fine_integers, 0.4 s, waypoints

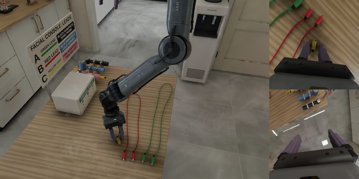R 565 12 386, 8 11 -99, 99 14 10, 94. L 105 547 18, -38 26 -89, 56 83 0, 32. Base. Camera -256 948 816, 41 -61 -67, -83 -56 0
56466,1236,38593,-20464,-23583,-2219,9400,10546,54716,1766,-7914,-25650,-1895,3168,0,0,0

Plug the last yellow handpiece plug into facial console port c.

56465,1239,38597,-20463,-23583,-2219,9400,10569,54688,1748,-7920,-25652,-1887,0,18,4,-2
